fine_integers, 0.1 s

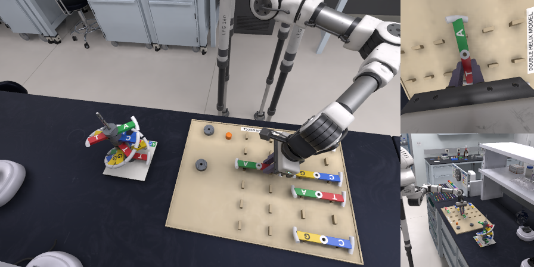R 720 47 47, 0 -31 -95, -100 1 0, 19. Base. Camera 1009 -79 668, -52 -14 -84, -17 98 -6
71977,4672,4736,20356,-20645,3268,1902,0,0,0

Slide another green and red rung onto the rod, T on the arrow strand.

71932,3729,8336,20642,-20394,3313,901,-3,4,0
